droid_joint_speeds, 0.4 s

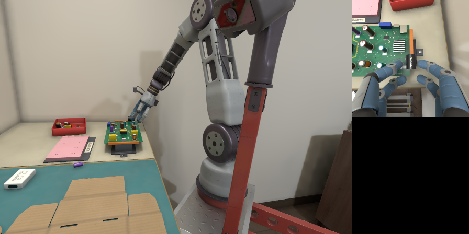R joints 29 16 117 41 46 -12, 806 -137 856, 35 35 -87, 69 -73 -1, 31, tips 18 -23 146, 18 23 146, -18 22 146, -18 -17 143. Torso joints 226. Base. Camera 224 591 1129, 43 -87 -26, -88 -46 8

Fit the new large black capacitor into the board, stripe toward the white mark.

[0.48, 0.38, 0.30, 1.45, 0.76, -1.73, 0.76, 0.000, 0.000, 0.000, 0.000, 0.000, 0.000, 0.000, 0.000, 0.000, 0.000, -0.018, 0.007, 0.000, 0.000, 0.000, 0.000]
